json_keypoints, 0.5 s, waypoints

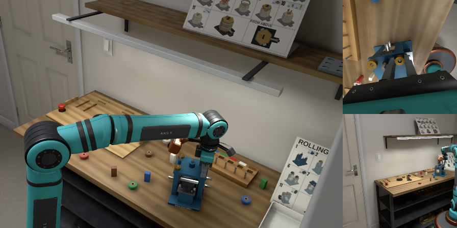R 608 -283 165, 1 1 -100, -87 -49 -1, 25. Base. Camera -253 -735 1014, 68 51 -53, 64 -77 9
{"arm": {"points": [607.1, -283.8, 285.3, 627.5, -272.1, 165.5, 588.2, -294.2, 165.1]}, "base": [0.0, 0.0, 0.000]}

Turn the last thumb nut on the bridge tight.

{"arm": {"points": [607.2, -282.7, 284.7, 622.8, -290.0, 164.7, 591.9, -275.4, 164.7]}, "base": [-0.1, -0.1, 0.000]}
